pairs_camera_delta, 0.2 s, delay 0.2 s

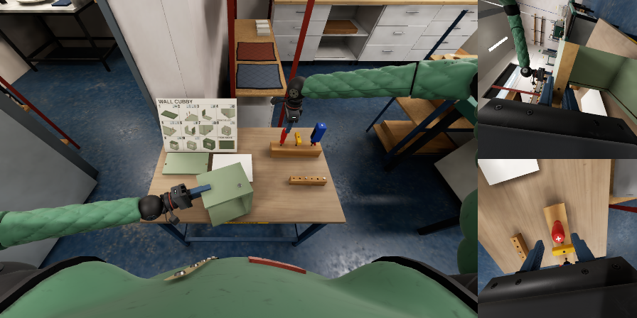R 235 -162 900, 0 57 82, 1 -82 57, 54. L -116 113 689, 94 -28 20, 0 58 81, 16. Base. Head 0 54. Camera 861, 0 -58 -82

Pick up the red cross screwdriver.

R: position x=+1 y=+28 z=+41 rotation rx=-0.6 ry=+0.0 rz=+0.0 | L: position x=+0 y=+1 z=+0 rotation rx=-0.1 ry=-0.3 rz=+0.4 grip=-16 | base forward=+0 left=+0 turn_left=+0.0
